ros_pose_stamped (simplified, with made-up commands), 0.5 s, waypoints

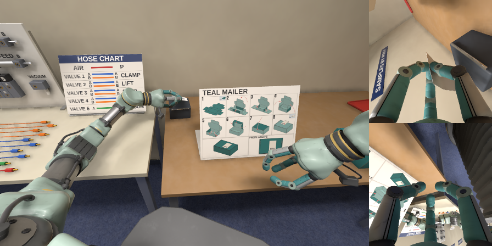R 409 -122 975, 6 46 -89, -80 56 23, 21, tips 0 -19 147, 16 9 147, -16 9 146. L 709 281 953, 69 -68 -24, -17 17 -97, 0, tips 0 7 145, 4 -4 145, -5 -3 146. Base. Head 20 40. Camera 106 30 1349, 71 26 -65, 35 -94 0
right_pose: {position: {x: 0.4090, y: -0.1219, z: 0.9751}, orientation: {x: -0.428, y: 0.872, z: 0.199, w: 0.131}}
right_gripper: {position: 0.0212}
right_thumb: {thumb_x: 0.0000, thumb_y: -0.0189, thumb_z: 0.1466}
right_index: {index_x: 0.0160, index_y: 0.0094, index_z: 0.1469}
right_middle: {middle_x: -0.0160, middle_y: 0.0092, middle_z: 0.1463}
left_pose: {position: {x: 0.7089, y: 0.2808, z: 0.9528}, orientation: {x: -0.302, y: 0.728, z: -0.568, w: 0.237}}
left_gripper: {position: 0.0000}
left_thumb: {thumb_x: 0.0000, thumb_y: 0.0068, thumb_z: 0.1453}
left_index: {index_x: 0.0043, index_y: -0.0036, index_z: 0.1455}
left_middle: {middle_x: -0.0051, middle_y: -0.0030, middle_z: 0.1457}
base: {forward: 0.0000, left: 0.0000, turn_left: 0.000}
head: {pan: 0.353, tilt: 0.700}

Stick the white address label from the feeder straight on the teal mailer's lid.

right_pose: {position: {x: 0.4086, y: -0.1219, z: 0.9753}, orientation: {x: -0.428, y: 0.872, z: 0.198, w: 0.131}}
right_gripper: {position: 0.0216}
right_thumb: {thumb_x: 0.0000, thumb_y: -0.0187, thumb_z: 0.1469}
right_index: {index_x: 0.0162, index_y: 0.0096, index_z: 0.1471}
right_middle: {middle_x: -0.0161, middle_y: 0.0092, middle_z: 0.1462}
left_pose: {position: {x: 0.7087, y: 0.2798, z: 0.9533}, orientation: {x: -0.301, y: 0.728, z: -0.568, w: 0.237}}
left_gripper: {position: 0.0382}
left_thumb: {thumb_x: 0.0000, thumb_y: -0.0192, thumb_z: 0.1265}
left_index: {index_x: -0.0265, index_y: 0.0152, index_z: 0.1145}
left_middle: {middle_x: 0.0265, middle_y: 0.0151, middle_z: 0.1145}
